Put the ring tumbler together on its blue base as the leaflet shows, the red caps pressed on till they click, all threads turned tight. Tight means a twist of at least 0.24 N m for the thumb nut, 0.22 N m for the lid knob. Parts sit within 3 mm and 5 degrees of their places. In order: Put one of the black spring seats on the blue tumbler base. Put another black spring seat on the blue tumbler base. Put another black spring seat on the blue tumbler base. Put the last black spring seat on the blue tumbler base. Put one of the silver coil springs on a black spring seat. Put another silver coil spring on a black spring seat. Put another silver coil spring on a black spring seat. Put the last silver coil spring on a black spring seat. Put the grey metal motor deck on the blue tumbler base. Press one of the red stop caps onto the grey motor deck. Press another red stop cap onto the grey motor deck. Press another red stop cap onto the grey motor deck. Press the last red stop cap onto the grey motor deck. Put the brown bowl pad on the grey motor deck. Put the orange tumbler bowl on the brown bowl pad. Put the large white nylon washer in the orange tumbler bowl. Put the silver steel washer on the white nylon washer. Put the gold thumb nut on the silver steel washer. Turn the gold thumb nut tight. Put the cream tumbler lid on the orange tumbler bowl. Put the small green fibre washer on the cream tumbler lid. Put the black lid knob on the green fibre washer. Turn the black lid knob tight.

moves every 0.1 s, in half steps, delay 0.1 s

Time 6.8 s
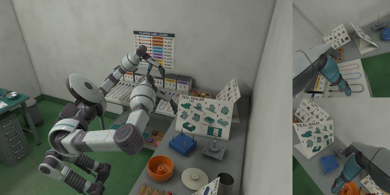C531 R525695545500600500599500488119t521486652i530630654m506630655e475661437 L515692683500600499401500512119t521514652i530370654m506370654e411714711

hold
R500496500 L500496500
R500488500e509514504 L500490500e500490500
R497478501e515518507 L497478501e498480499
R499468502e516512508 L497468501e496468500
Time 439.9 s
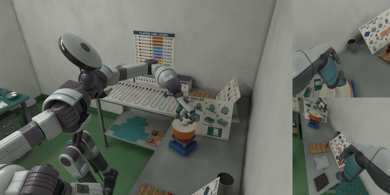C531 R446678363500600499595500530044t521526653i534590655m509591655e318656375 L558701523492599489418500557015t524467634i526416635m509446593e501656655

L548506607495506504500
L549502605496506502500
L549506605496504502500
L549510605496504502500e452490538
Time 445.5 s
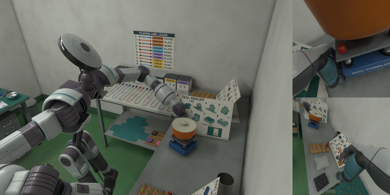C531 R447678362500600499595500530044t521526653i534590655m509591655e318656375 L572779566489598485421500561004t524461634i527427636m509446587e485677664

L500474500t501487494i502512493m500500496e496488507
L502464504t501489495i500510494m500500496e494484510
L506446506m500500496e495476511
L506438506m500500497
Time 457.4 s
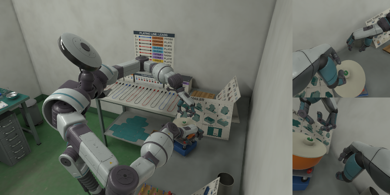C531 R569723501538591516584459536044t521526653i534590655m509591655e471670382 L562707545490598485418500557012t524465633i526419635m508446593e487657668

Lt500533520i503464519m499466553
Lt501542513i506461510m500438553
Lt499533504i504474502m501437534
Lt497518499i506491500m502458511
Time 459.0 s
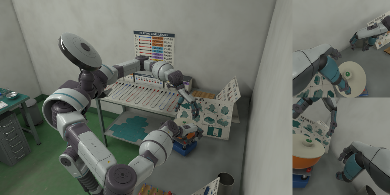C531 R565718496535593514586463536044t521526653i534590655m509591655e467663377 L563698548491598485415500552109t522508654i533380655m509376655e485653669

R441450429496504514500e439434447 L534478591503486499500t500490500i500511500m500511500
R437448424496504514500e432432447 L541500607503486499500t499491500i500511500m500511500
R438452422495502516500e426438448 L540514609504484500500t499491500i500511500m500511500
R439448421495502516500e423440453 L541514607504484500500t500490500i500511500m500511500
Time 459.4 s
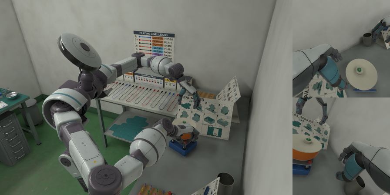C531 R552708481528596511589470534044t521526653i534590655m509591655e453651366 L570695567492599486410499544083t521495654i533393655m509390655e476650676

R439446421495504516500e422444459 L542512605504484498500t500491500i500511500m501511500
R438450420495504516500e416452460 L542514605504484498500t500491500i500510500m501511500
R437448421495504516500e414458464 L541514607506484499500t500491500i500505500m500510500
R437448421495502516500e410462466 L541514607504484500500t500491500i500504500m500505500
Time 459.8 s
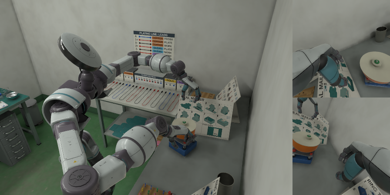C531 R539698465519598507592480533044t521526653i534590655m509591655e436641357 L578697589495599488406499533059t521484654i533406655m509403655e469649680

R438450422495502516500e411470472 L541516607504484500500t500500499i500503499
R439448421493504515500e411474476 L541514607504484498500t501489498i500508499m500507498
R439448421493504515500 L541514607504484498500t500499500i501500500m500502500
R443454426496504514500 L540516609506484499500t500500501i500499500
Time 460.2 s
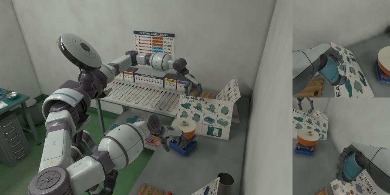C531 R526687449510599503594490531044t521526653i534590655m509591655e417636352 L586700611496599489403498522044t522476653i533412654m509410654e464648682

R448458433496502514500 L541514607506484499500t500501501i500496501
R457464444495502511500 L542514605504484498500t500499500
R467472455496502509500 L542514605504484498500i500499500
R481484474 L542514605506484499500
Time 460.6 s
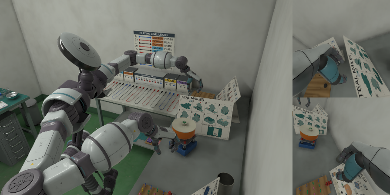C531 R516679436503600500595498530044t521526653i534590655m509591655e404636350 L595703633497600491401498511047t522476653i534409655m509409655e463649682

L542514605506484499500
L543516606506484499500
R503500499499500502500 L542516608504484498500
R502500501 L542518605504484498500
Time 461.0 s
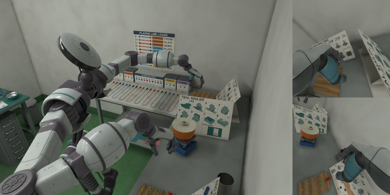C531 R514678434501600500596500530044t521526653i534590655m509591655e403636350 L603706655498600494400498500046t522476653i534409654m509409655e466650681

L540526604504484498500
L539540599506484499500e531508484
Re500496500 L538554593506484499500
L535568579506484499500
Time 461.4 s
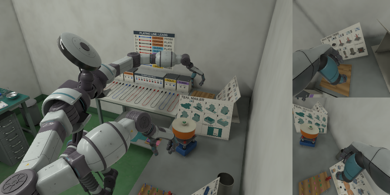C531 R514678434500600500596500530044t521526653i534590655m509591655e404636350 L611713676499600495401498489046t522476653i534409654m509409655e472652678

L529582569504482498500
L520602553506484499500
L516608539507484497500
L510604521507486497500
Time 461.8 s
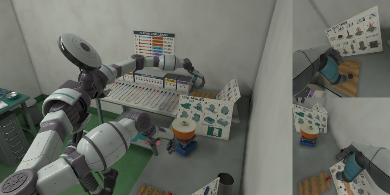C531 R514678434500600500596500530044t521526653i534590655m509591655e404636350 L615728689499600497402499479046t522476653i534409654m509409655e478657674

L506598509504486498500
L502590501
L501584498e518526483
L501568498
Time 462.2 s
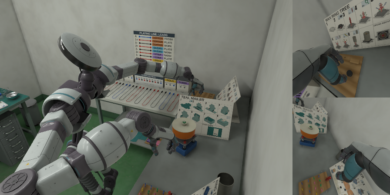C531 R514678434500600500596500530044t521526653i534590655m509591655e404636350 L617750692500600499405500470046t522476653i534409654m509409655e483665669

L501548498
L500526500
hold
L499502497
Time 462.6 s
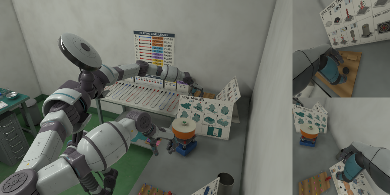C531 R514678434500600500595500530044t521526653i534590655m509591655e404636350 L617759692501600499405500470046t522476653i534409654m509409655e485668668

hold
hold
hold
L508510503502500501500
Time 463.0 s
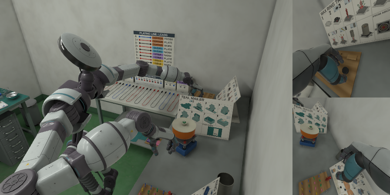C531 R514678434500600500596500530044t521526653i534590655m509591655e404636350 L617759692501600500405500470046t522476653i534409654m509409655e484668668

L511522505
L512532503
L507534504
L504536500
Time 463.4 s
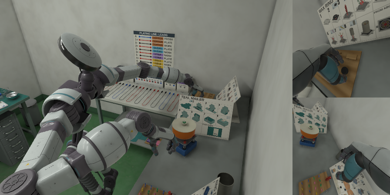C531 R514678434500600500596500530044t521526653i534590655m509591655e404636350 L619764693500600500405500470046t522476653i534409654m509409655e488672664

L501534503
L500526500
L500516500
L500508500
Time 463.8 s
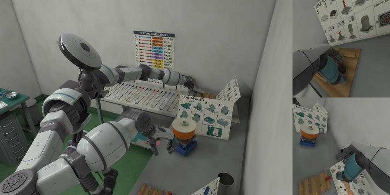C531 R514678434500600500595500530044t521526653i534590655m509591655e404636350 L619770693500600500405500470046t522476653i534409654m509409655e490675661

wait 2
Lt500498500i500501500m500502500
Lt500495500i500505500m500505500
Lm500505500
Lt500495500i500505500m500505500
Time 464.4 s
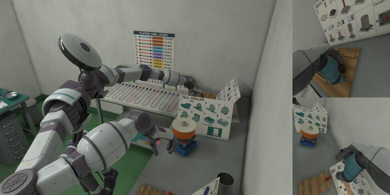C531 R514678434500600500596500530044t521526653i534590655m509591655e404636350 L619770693500600500405500470039t522472653i534412655m509413655e490675661

Lt500496500i500505500m500505500
Lt500496500i500505500m500505500
Lt500496500i500505500m500505500
Lt500496500i500505500m500505500
